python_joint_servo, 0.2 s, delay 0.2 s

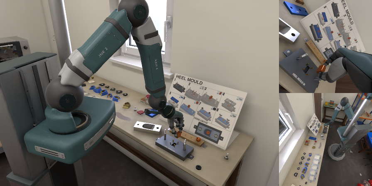R joints -47 40 130 -30 -25, 380 340 102, 25 -10 -96, 40 92 0, 12, tips 16 27 124, 15 64 126, 7 45 63. Torso joints 730. Base. Camera 479 -449 682, -31 85 -43, 94 34 -2
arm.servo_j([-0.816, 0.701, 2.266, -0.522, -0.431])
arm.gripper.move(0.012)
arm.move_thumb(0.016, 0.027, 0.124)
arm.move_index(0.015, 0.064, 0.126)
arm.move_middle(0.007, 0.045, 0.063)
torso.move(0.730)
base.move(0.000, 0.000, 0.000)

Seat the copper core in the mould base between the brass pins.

arm.servo_j([-0.848, 0.850, 2.226, -0.621, -0.423])
arm.gripper.move(0.000)
arm.move_thumb(0.016, 0.037, 0.122)
arm.move_index(0.016, 0.056, 0.123)
